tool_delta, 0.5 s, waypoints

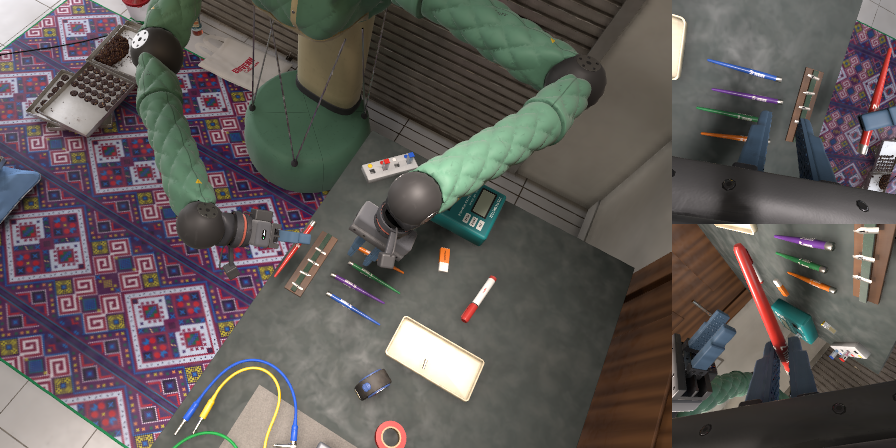R 8 933 422, 89 43 10, -43 78 44, 10. L 124 908 380, -31 95 -10, -86 -23 46, 26. Camera 1102, 7 90 44, 100 -8 0

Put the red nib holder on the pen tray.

R500500500500500500490 L477602503488499501501
